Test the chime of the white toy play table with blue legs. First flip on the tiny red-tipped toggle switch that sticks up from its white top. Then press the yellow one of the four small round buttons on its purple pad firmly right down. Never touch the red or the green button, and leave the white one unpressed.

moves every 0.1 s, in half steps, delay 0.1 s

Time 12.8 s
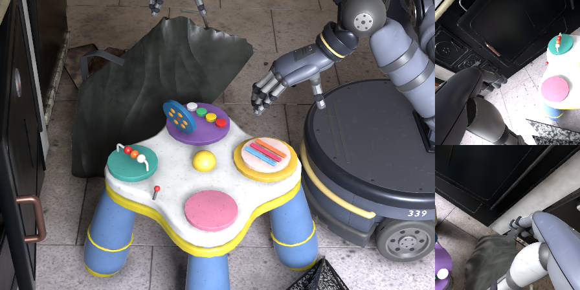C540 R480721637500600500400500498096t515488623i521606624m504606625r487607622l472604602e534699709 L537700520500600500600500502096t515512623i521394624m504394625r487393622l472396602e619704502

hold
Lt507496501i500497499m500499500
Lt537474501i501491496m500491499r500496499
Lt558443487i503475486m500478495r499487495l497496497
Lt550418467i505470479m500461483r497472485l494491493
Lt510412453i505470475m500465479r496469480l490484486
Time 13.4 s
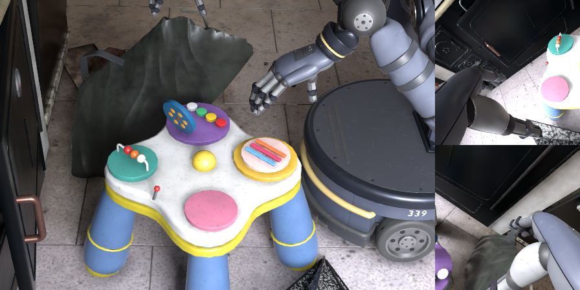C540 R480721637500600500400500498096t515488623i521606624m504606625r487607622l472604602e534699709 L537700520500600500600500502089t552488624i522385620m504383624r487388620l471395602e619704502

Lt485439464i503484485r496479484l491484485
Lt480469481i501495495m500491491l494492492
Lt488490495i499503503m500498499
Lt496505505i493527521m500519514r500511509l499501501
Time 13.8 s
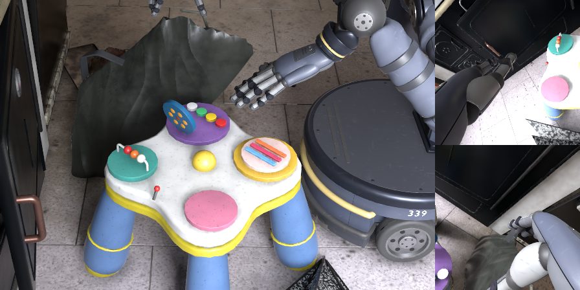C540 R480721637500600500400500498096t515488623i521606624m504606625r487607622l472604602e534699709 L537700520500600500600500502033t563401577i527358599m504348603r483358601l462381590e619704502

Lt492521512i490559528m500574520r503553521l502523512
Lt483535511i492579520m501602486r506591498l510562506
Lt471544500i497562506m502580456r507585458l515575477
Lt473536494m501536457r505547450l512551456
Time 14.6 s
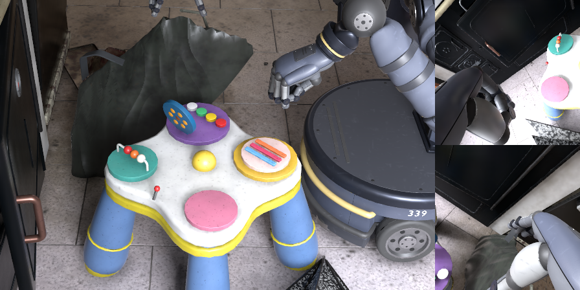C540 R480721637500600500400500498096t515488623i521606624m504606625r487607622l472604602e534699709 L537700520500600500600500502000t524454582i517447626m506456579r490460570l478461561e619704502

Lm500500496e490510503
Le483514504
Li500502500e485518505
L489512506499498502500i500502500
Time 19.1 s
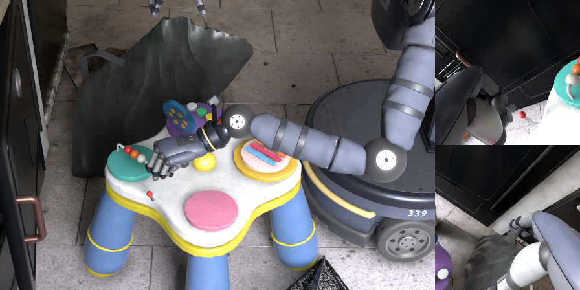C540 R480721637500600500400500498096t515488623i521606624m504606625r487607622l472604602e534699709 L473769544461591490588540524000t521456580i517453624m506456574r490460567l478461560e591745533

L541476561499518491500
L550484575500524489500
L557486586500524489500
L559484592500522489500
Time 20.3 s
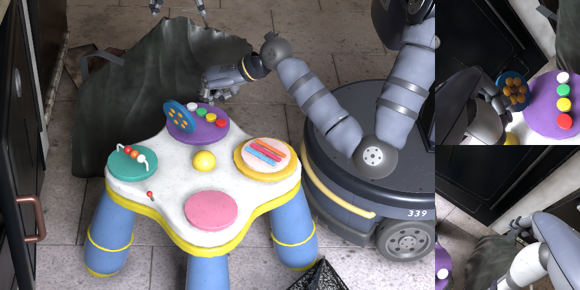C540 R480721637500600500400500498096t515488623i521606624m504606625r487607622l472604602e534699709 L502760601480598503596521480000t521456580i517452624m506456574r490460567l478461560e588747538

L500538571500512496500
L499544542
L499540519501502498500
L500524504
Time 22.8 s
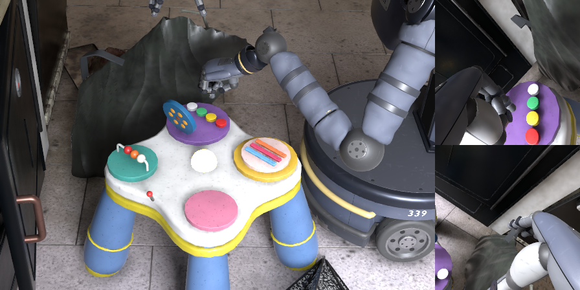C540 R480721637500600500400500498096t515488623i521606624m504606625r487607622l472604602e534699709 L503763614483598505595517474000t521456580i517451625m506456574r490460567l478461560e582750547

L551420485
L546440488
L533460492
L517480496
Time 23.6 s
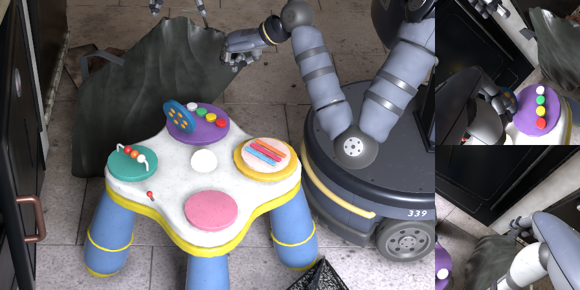C540 R480721637500600500400500498096t515488623i521606624m504606625r487607622l472604602e534699709 L515743610483598505595517474000t521456580i518453624m506456574r490460567l478461560e578746545

hold
hold
hold
hold
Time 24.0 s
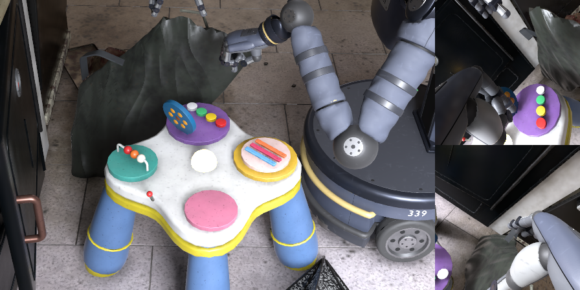C540 R480721637500600500400500498096t515488623i521606624m504606625r487607622l472604602e534699709 L515743610483599504595517474000t521456580i518453624m506456574r490460567l478461560e578746545

hold
hold
hold
hold
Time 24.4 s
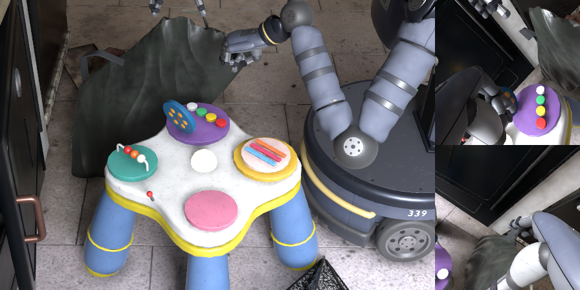C540 R480721637500600500400500498096t515488623i521606624m504606625r487607622l472604602e534699709 L515743610483599504595517474000t521456580i518453624m506456574r490460567l478461560e578746545

done
